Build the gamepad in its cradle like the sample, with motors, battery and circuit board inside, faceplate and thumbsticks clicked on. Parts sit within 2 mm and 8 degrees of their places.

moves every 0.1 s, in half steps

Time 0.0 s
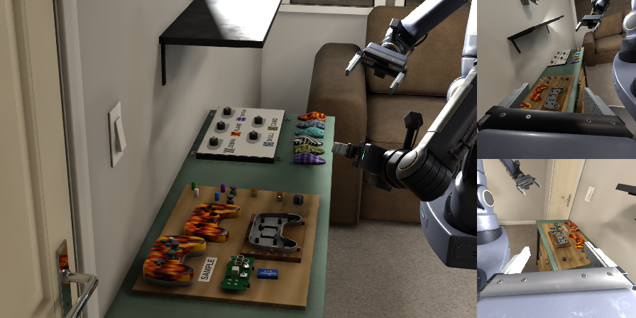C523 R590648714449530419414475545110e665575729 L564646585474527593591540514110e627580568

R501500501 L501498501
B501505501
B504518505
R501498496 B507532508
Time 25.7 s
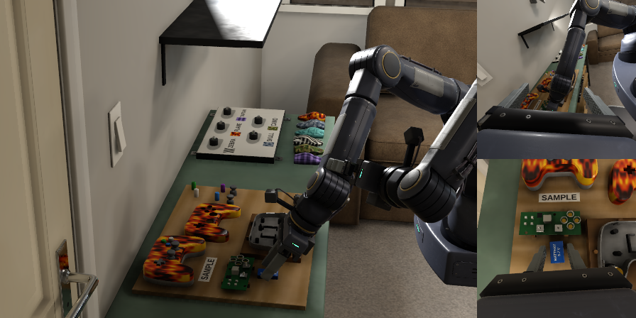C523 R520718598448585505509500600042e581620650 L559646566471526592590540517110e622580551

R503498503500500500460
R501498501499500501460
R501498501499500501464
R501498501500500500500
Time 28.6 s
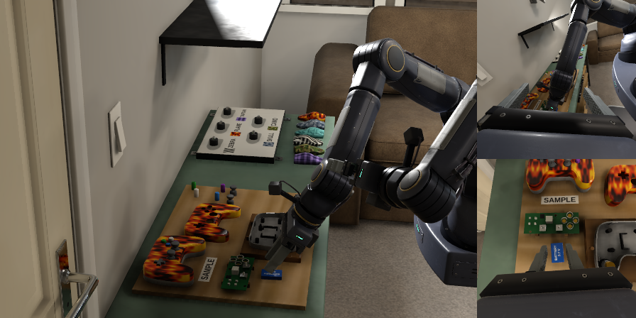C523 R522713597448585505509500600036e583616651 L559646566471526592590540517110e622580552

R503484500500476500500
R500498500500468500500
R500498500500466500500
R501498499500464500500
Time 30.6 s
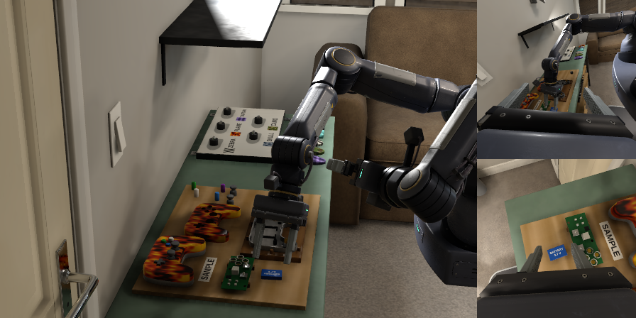C523 R523710595483585451405500532057e566635691 L559646566471527592590540517110e622580551

R504500501500466500500
R504502501500470500500
R504500501500478500500
R504500501500488500500
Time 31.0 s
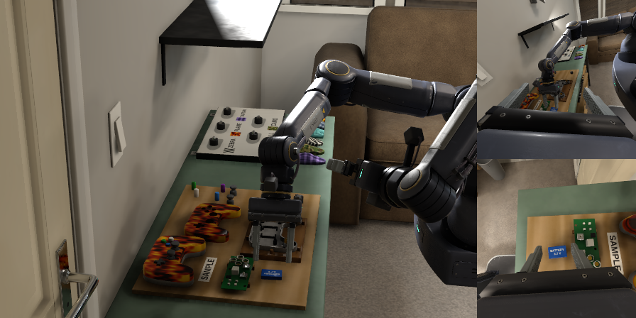C523 R523710595494585448401500512057e564642692 L559646566471527592590540517110e622580551

R503498503
hold
hold
R503520500
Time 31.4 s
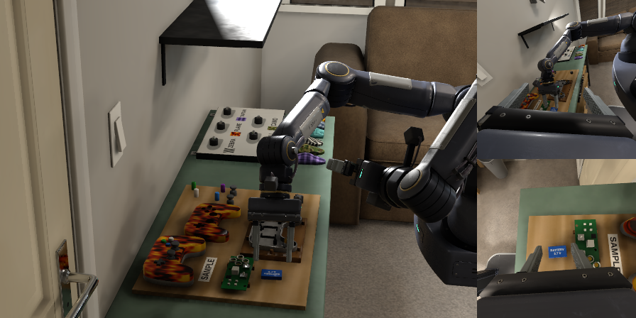C523 R524710595495585448400500509057e564643692 L560646566471526592590540517110e622580551

R503538500
R501536501
R501520501
hold
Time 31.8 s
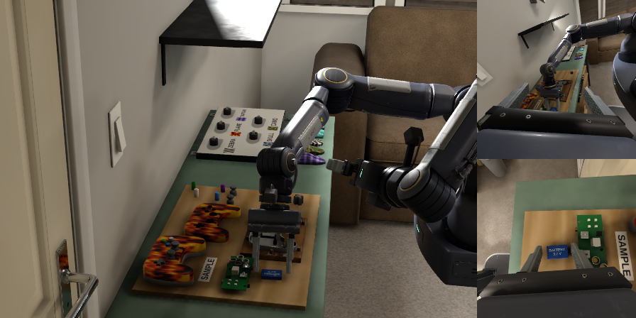C523 R524717595496586448400500509057e564647691 L559646566471527592590540517110e622580551

hold
R501498501500500500460
R501498501500500500460
R501498501500500500460
hold
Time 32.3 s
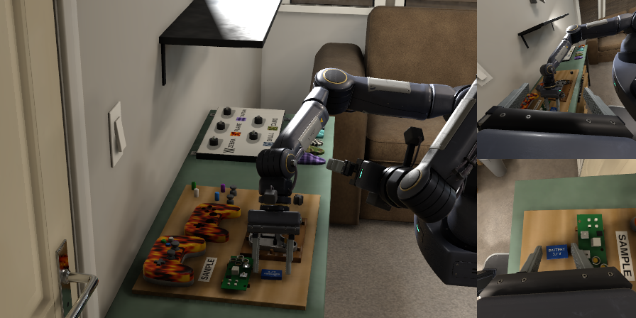C523 R524717595496586448400500509052e564647691 L559646566471526592590540517110e622580551

hold
R501498501499500501460
R501498501499500501490
R501498501500500500490
R501498501500500500490
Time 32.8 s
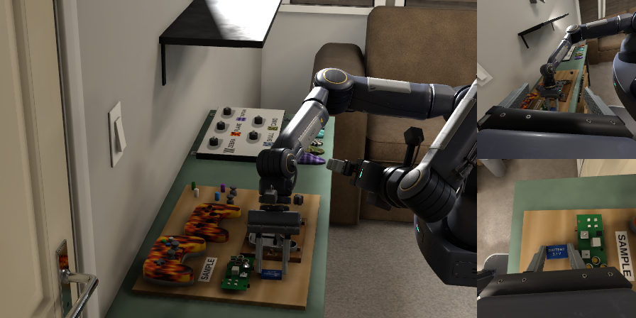C523 R523717595495585448400500509042e564647691 L560646566471526592590540517110e622580551

hold
hold
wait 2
R503462503
R503432503500502500500
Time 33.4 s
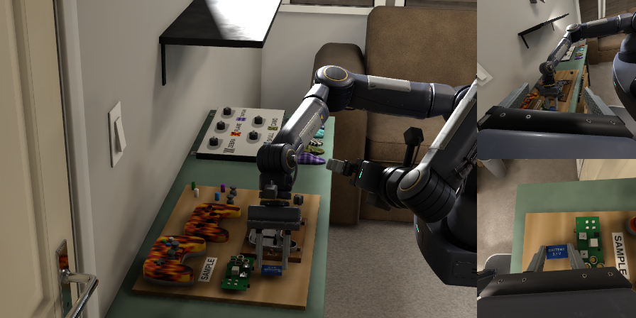C523 R523712595495585448400500510042e564645692 L559646566471526592590540517110e622580551

R502446513500512500500
R500478521500524500500
R497492530500534500500
R500492533500538500500
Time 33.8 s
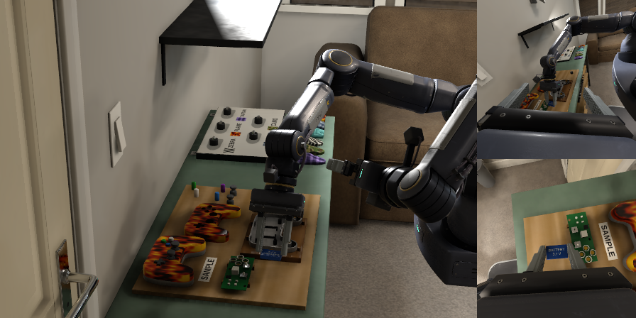C523 R523707600485585450404500529042e566636695 L559646566471526592590540517110e622580551

R500492535500538500500e517440508
R499494534500538500500
R499494534500538500500
R499494534500538500500
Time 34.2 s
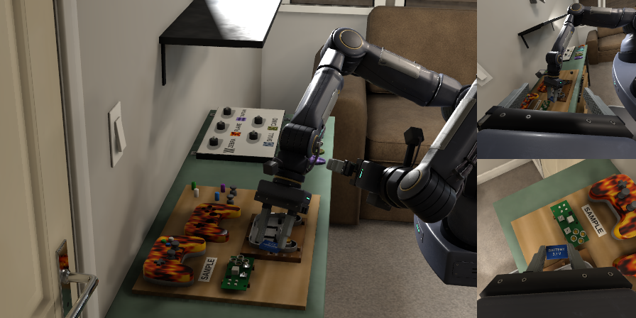C523 R523706607472585456416500555042e570623696 L560646566471526592590540517110e622580551

R499494534500538500500
R499496537500540500500
R500498535500538500500
R500498535500538500500
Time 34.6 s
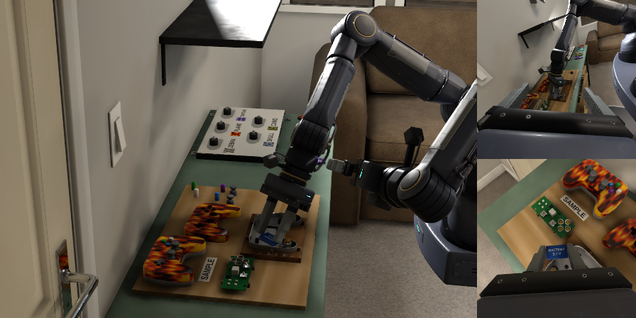C523 R522706614462585465433500574042e575612692 L560646566471526592590540517110e622580551

R500498535500540500500
R502498537500540500500
R501498538501538501500
R502498537500538500500
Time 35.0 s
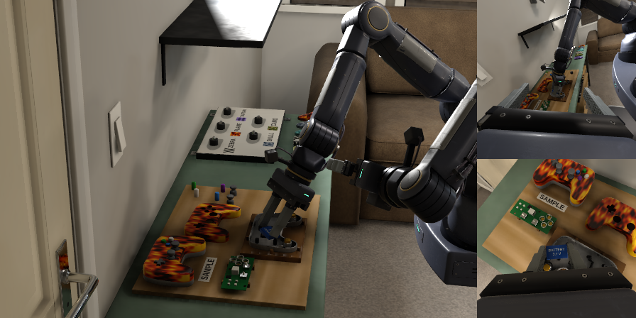C523 R522706622452585479460500592042e581604685 L560646566471526592590540517110e622580551

R502500537500540500500
R502502537500540500500
R503502535500538500500
R503502538500538500500
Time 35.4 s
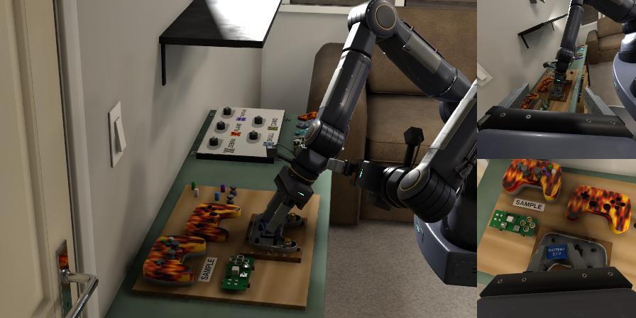C523 R522707630448585494488500599042e583601680 L559646566471526592590540517110e622580551

R503502538500538500500
R505502537500536500500
R504502531500532500500
R504502522500524500500
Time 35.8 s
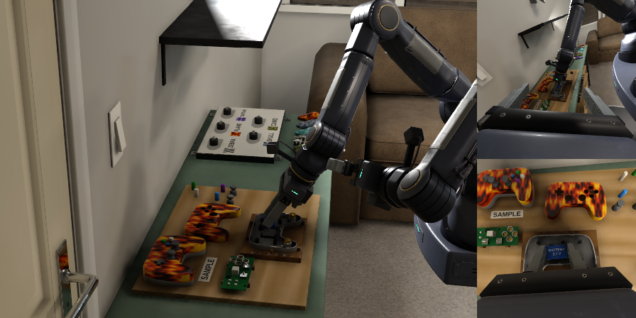C523 R523707637448585507514500599042e584600677 L559646566471526592590540517110e622580551

R502500513500512500500
R503500506500504500500
hold
hold
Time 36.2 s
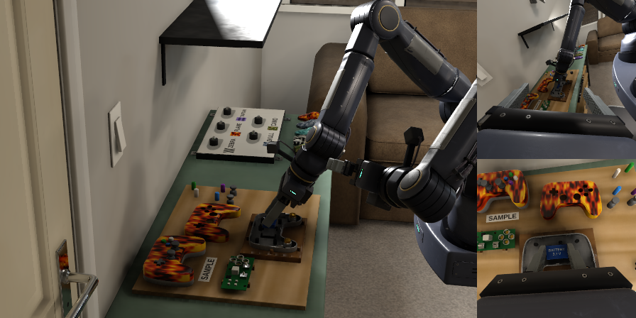C523 R523707638449585509517500599042e584601677 L559646566471526592590540517110e622580551

R501510501498500514500
R501522501493500526500
R504520498493498520500
R506510500
